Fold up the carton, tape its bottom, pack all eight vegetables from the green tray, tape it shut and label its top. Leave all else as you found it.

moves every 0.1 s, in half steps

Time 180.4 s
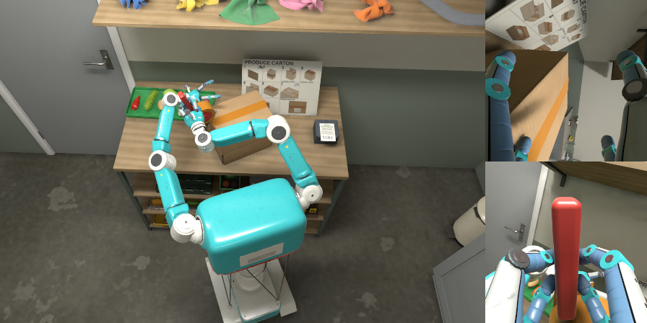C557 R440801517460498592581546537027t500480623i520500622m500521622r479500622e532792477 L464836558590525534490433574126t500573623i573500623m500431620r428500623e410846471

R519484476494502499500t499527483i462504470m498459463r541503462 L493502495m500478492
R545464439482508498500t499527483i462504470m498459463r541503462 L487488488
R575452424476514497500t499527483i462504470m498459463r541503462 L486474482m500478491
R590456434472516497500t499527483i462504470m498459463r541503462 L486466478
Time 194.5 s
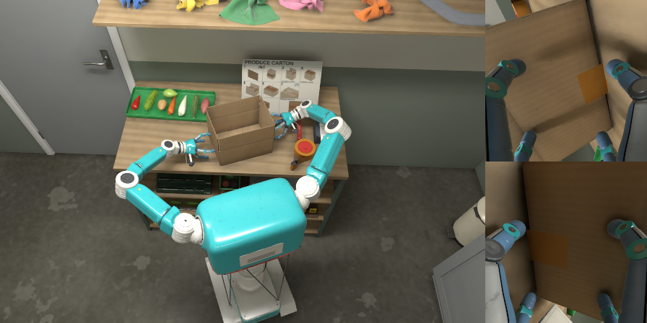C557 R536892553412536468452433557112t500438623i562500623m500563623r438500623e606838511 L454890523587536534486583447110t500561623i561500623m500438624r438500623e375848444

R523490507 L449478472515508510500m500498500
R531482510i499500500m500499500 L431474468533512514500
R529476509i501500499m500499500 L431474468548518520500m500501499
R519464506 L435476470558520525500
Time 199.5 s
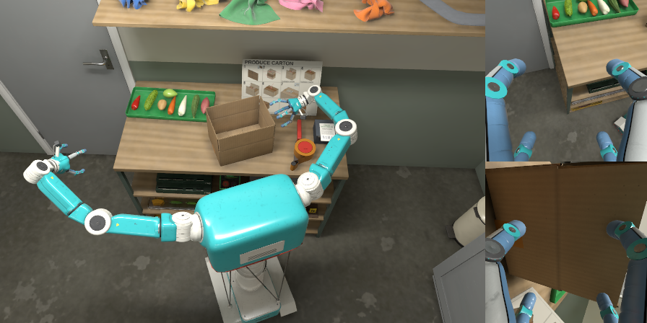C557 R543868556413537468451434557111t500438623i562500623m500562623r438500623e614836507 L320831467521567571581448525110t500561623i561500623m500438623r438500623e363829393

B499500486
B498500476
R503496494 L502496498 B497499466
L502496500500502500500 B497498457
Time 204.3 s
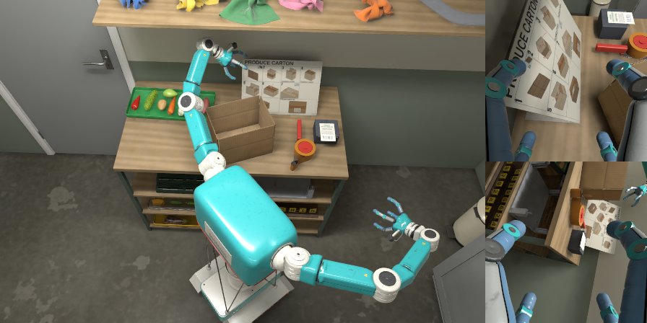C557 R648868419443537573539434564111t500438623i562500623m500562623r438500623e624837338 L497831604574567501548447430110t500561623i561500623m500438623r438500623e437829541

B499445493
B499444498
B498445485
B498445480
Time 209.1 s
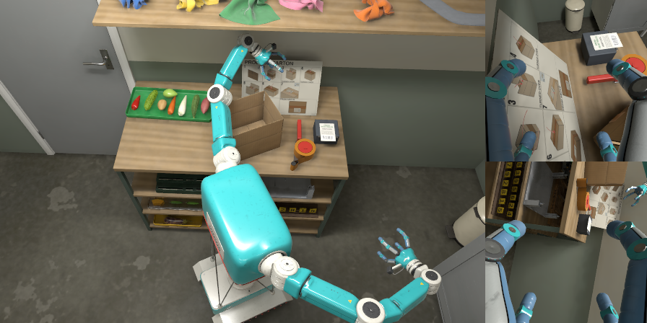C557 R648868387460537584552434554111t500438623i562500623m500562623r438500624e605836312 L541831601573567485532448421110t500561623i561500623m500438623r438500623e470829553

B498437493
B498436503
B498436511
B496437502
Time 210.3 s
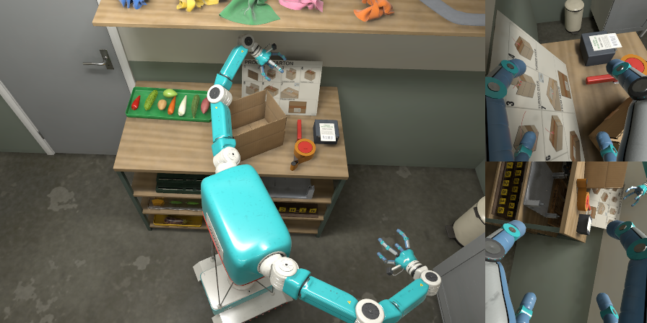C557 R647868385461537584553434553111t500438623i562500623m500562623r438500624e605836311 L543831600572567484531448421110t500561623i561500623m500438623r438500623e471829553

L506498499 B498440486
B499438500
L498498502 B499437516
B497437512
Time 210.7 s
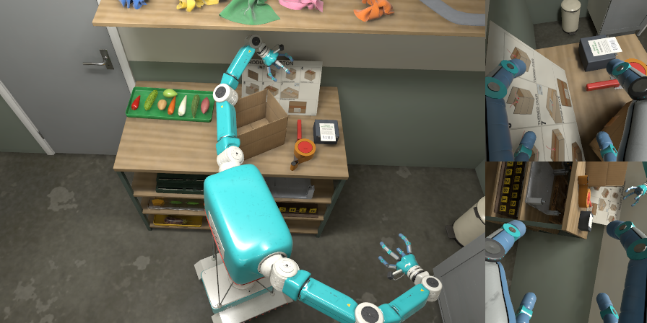C557 R649868383463537585554434552111t500438623i562500623m500562623r438500624e603836308 L548832599572567482530448420110t500561623i561500623m500438623r438500623e476829554

B495439494
B495441476
B496440475
B497440487
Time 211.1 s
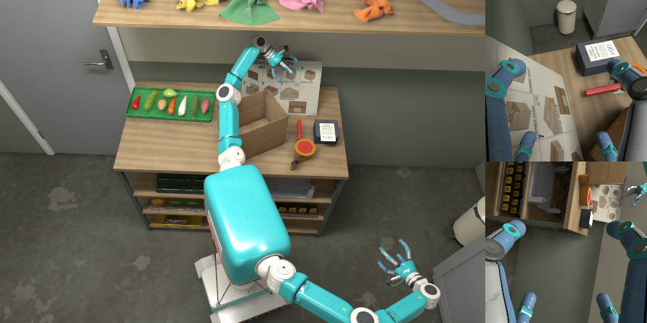C557 R647868376466537587556434550111t500438623i562500623m500562623r438500624e599836305 L555831597571567480526448419110t500561623i561500623m500438623r438500623e481830554

B498439501
B497438500
B497438497
B496438490
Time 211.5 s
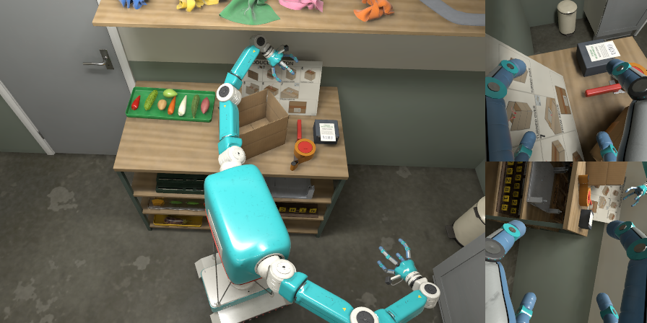C557 R646868376467537587556434550111t500438623i562500623m500562623r438500624e599836305 L555831597571567479526448419110t500561623i561500623m500438623r438500623e481829555

B496438488
B496438487
L500498500 B496438486
B497437488
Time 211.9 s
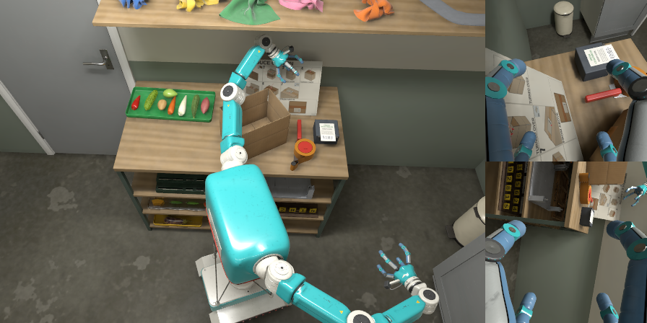C557 R645868372469537588558434548111t500438623i562500623m500562623r438500623e595836302 L561831596571567477523448418110t500561623i561500623m500438623r438500623e485829555

B497437489
B497436500
L496496504 B497435506
B495436494
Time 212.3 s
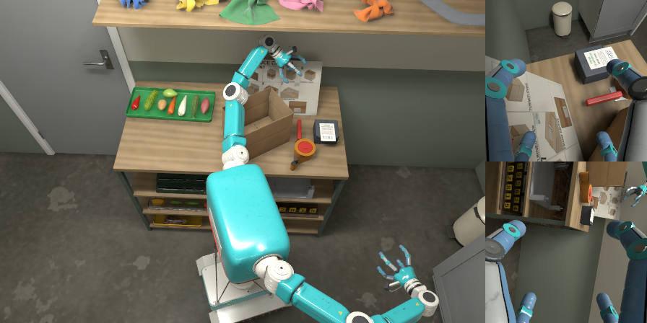C557 R645868371470537588558434548111t500438623i562500623m500562623r438500624e594837301 L563831596570567477523448418110t500561623i561500623m500438623r438500623e488829556

B495437484
L502498496 B495437480
B497436488
B497435497
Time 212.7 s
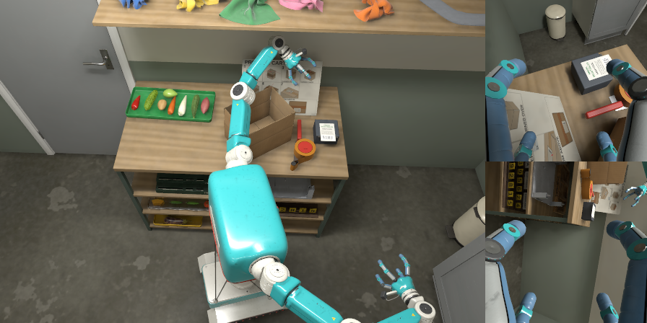C557 R642868361477537590562434543111t500438623i562500623m500562623r438500624e588837296 L577831591568567471516447416110t500561623i561500623m500438623r438500623e497829557

L498498500 B497434507
B496434508
B495435492
B495436482
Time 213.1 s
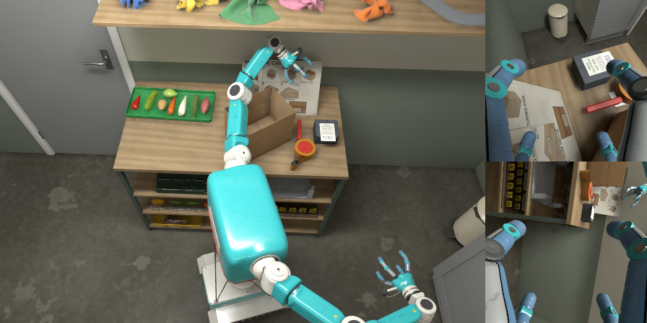C557 R643868364475537589560434545111t500438623i562500623m500562623r438500624e590836297 L572831592569567473518447417110t500561623i561500623m500438623r438500623e494829556

B496436486
B497435499
B497434508
B496434509
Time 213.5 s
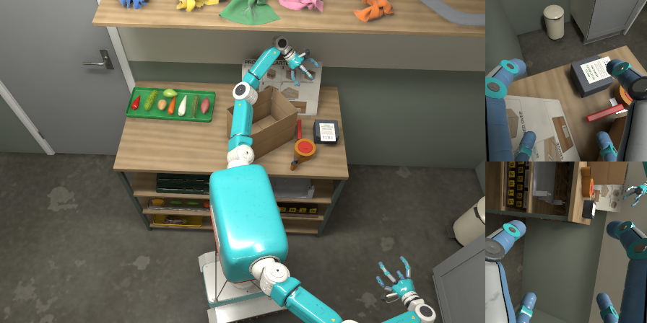C557 R644868362476537590561434544111t500438623i562500623m500562623r438500624e586836294 L575831591569567472518448417110t500561623i561500623m500438623r438500623e500829557

hold
hold
B495436485
hold
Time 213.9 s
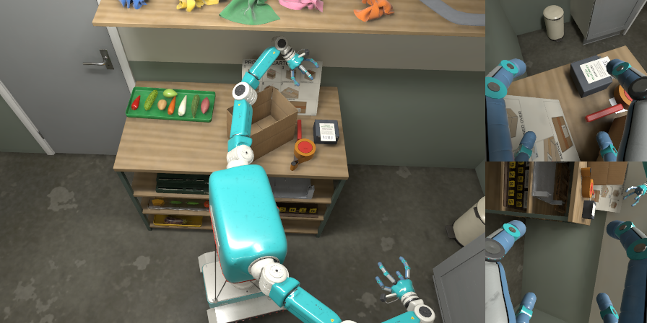C557 R642868359477537590562434543111t500438623i562500623m500562623r438500624e586836294 L579831590568567471516448416110t500561623i561500623m500438623r438500623e500829557

hold
hold
B496434507
hold
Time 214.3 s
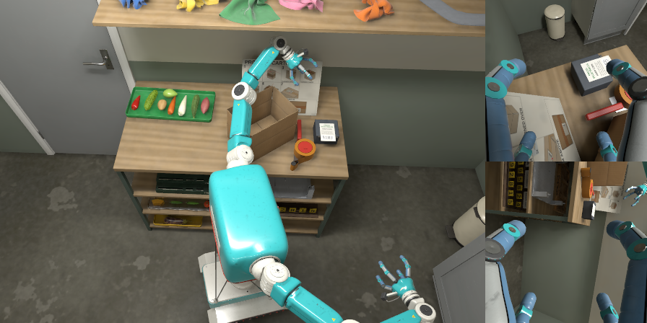C557 R643868362476537590561434544111t500438623i562500623m500562623r438500624e587836295 L575831591569567472518448417110t500561623i561500623m500438623r438500623e499829556

B495435494
B495436489
L502498498 B495435489
B496435492
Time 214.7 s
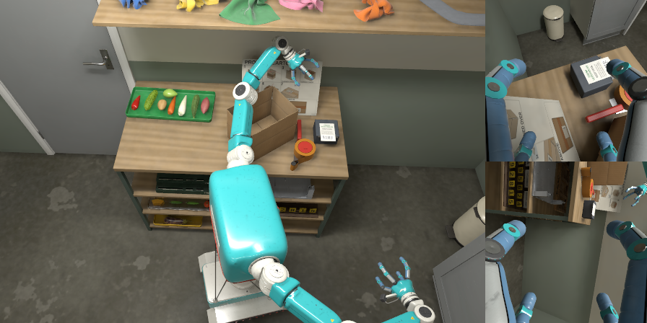C557 R642868360477537590562434543111t500438623i562500623m500562623r438500624e586836294 L579831590568567471516448416110t500561623i561500623m500438623r438500623e500829557

B496435493
B496434502
B496433506
B495434496
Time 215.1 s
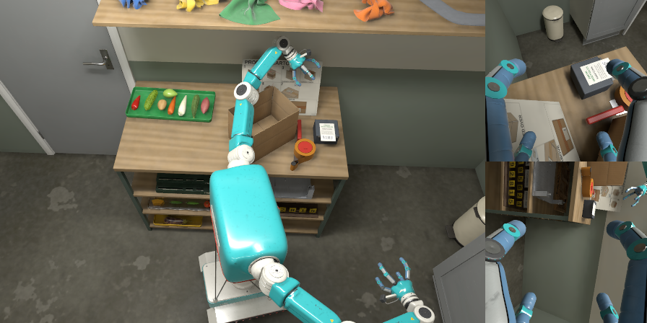C557 R642868359478537590562434543111t500438623i562500623m500562623r438500624e585837294 L579831590568567471516448416110t500561623i561500623m500438623r438500623e501829557

B495435486
B495435483
B496434491
B497433501
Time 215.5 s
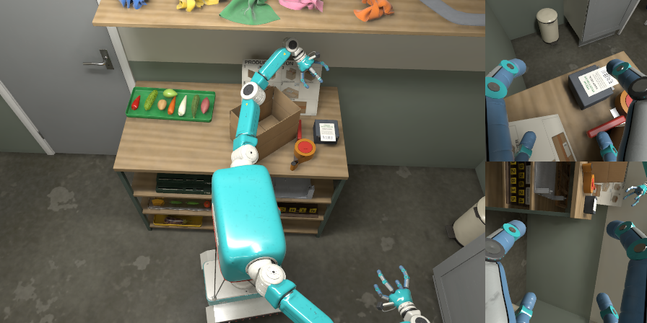C557 R640868352482537591564434539111t500438623i562500623m500562623r438500624e579836290 L589831586566567467511448416110t500561623i561500623m500438623r438500623e509829557

B496432503
B495432499
B494433490
B494434480
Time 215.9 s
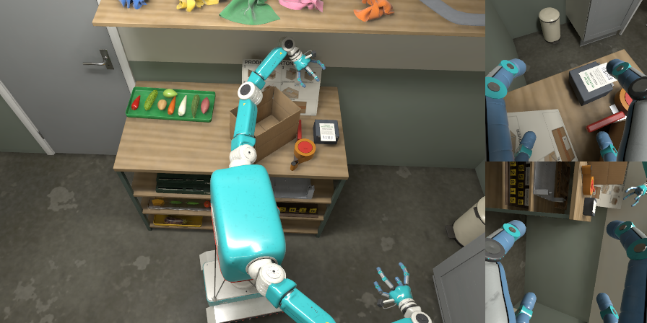C557 R640868354481537591564434540111t500438623i562500623m500562623r438500623e581836291 L586831587567567468512448416110t500561623i561500623m500438623r438500623e506829557

B495433478
B496432487
B497431504
B496431511
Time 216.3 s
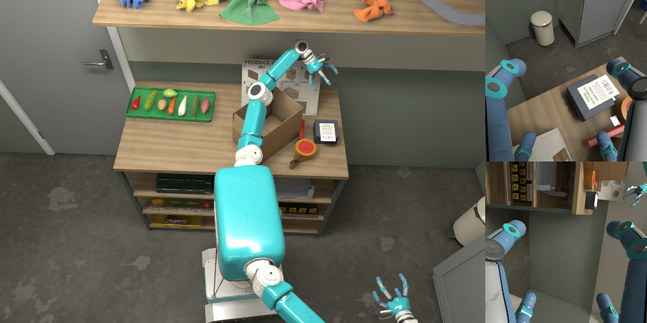C557 R638868347486537592566434537111t500438623i562500623m500562623r438500624e574836286 L597832582565567465508448415110t500561623i561500623m500438623r438500623e517829556

B494431502
B493433482
B493434468
R505502493 B495434478
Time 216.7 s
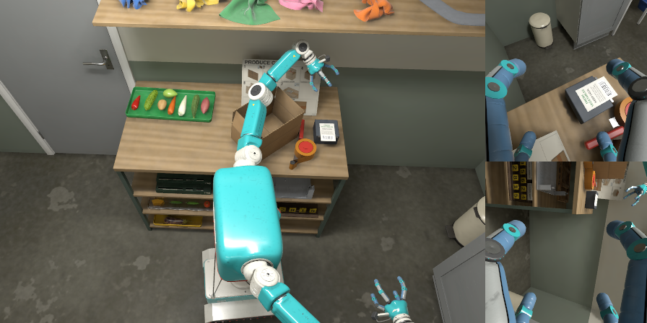C557 R635868341490537592567434534111t500438623i562500623m500562623r438500624e571836284 L602831578564567462505448415110t500561623i561500623m500438623r438500623e519829556

B496433495
B497432506
R498496504 B496431507
B494431503
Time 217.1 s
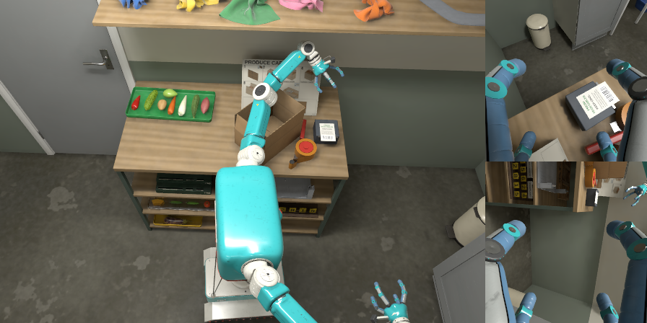C557 R636868341490537592567434534111t500438623i562500623m500562623r438500624e569836283 L603831578564567462505448415110t500561623i561500623m500438623r438500623e523829555

B494432496
B493434476
B494434477
B495433493
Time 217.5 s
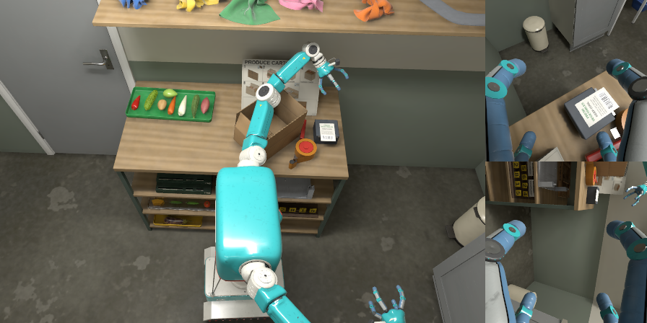C557 R632869334494537593569434531111t500438623i562500623m500562623r438500624e565836281 L611831572562567459501448415110t500561623i561500623m500438623r438500623e527829554

B496432502
B495432503
B495432503
B494432494
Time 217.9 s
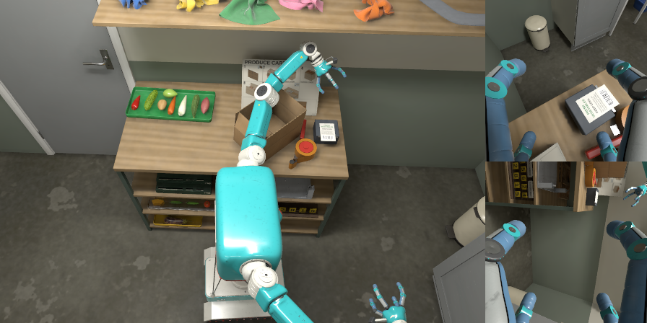C557 R633868337493537593568434532111t500438623i562500623m500562623r438500624e567837282 L608831575563567460502448415110t500561623i561500623m500438623r438500623e526829555

B494433488
B494433489
B495432494
hold
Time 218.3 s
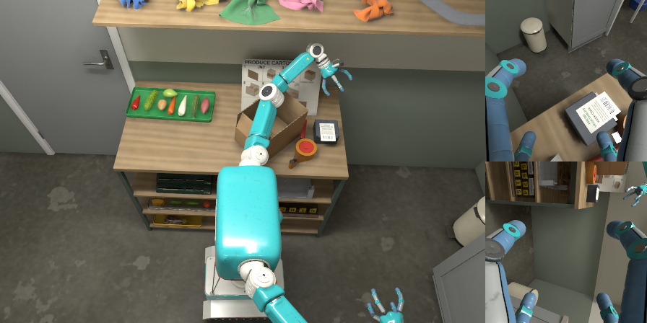C557 R630868332496537593569434529111t500438623i562500623m500562623r438500624e562836280 L615831571561567458498448415110t500561623i561500623m500438623r438500623e531829554

B495431506
L496496502
B494432492
L500500498
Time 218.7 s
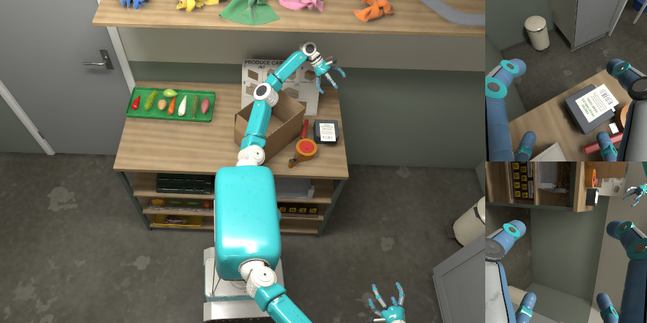C557 R631867335494537593568434531111t500438623i562500623m500562623r438500624e566836281 L610831573562567459500447415110t500561623i561500623m500438623r438500623e526829554

hold
B496433503
L495500507 B496432515
B494433503
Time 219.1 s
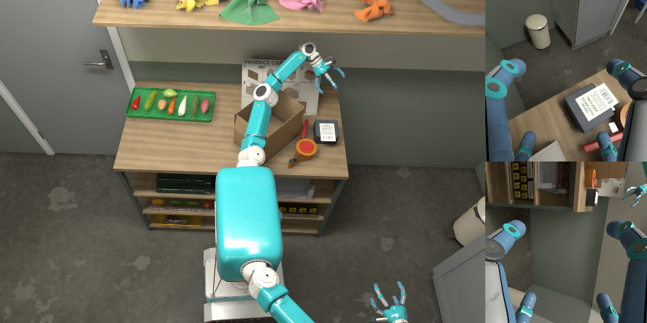C557 R633868339491537592567434533111t500438623i562500623m500562623r438500624e568837282 L605831576563567461503448415110t500561623i561500623m500438623r438500623e524829554

B493436475
B495436472
L509502495 B497436488
L502500502 B498435512
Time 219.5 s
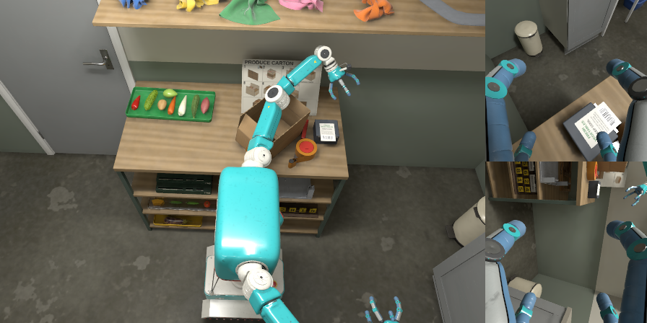C557 R629868326499537593570434527111t500438623i562500623m500562623r438500624e556836276 L621831565559567456496448415110t500561623i561500623m500438623r438500623e538830552

L493498507 B497434518
B494435501
B493438474
L507498495 B495438468
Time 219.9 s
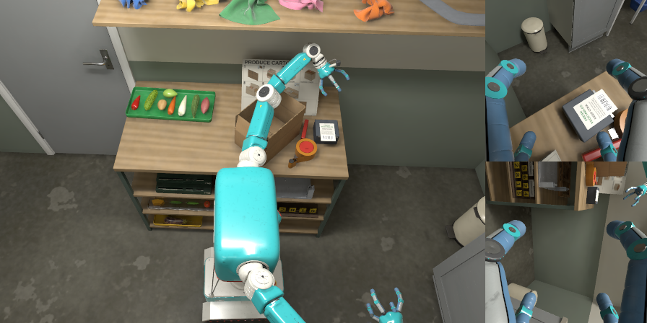C557 R628868329497537593569434529111t500438623i562500623m500562623r438500624e562836279 L614831568561567457498448415110t500561623i561500623m500438623r438500623e529829553

B497438477
B499437500
L495498506 B499435515
R495494506 L491496505 B497435511
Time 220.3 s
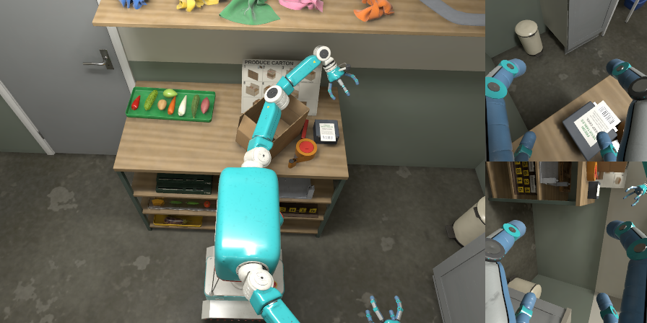C557 R630868329497537593570434529111t500438623i562500623m500562623r438500624e557836276 L616831568560567457498448415110t500561623i561500623m500438623r438500623e537829551

B495437489
L505502494 B495439468
R503500492 B497439469
L504500498 B499438479
